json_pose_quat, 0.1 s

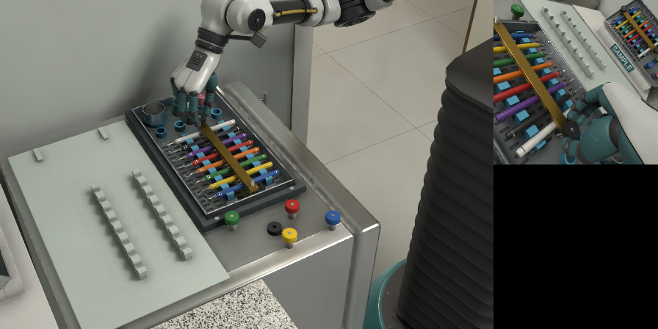R 505 -458 52, 3 0 -100, 96 27 3, 25, tips 16 26 125, 24 66 125, 6 67 126, -10 40 63, -22 39 57. Base. Camera 1115 471 901, -46 -59 -67, -78 63 -1
{"arm": {"position": [0.505, -0.458, 0.052], "rotation": [0.011, 0.604, 0.797, 0.009], "gripper": 0.025, "thumb": [0.016, 0.026, 0.125], "index": [0.024, 0.066, 0.125], "middle": [0.006, 0.067, 0.126], "ring": [-0.010, 0.040, 0.063], "little": [-0.022, 0.039, 0.057]}, "base": [0.000, 0.000, 0.000]}

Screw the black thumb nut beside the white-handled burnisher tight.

{"arm": {"position": [0.506, -0.459, 0.053], "rotation": [0.009, 0.440, 0.898, 0.016], "thumb": [0.015, 0.026, 0.125], "index": [0.024, 0.067, 0.125], "ring": [-0.010, 0.040, 0.065]}}
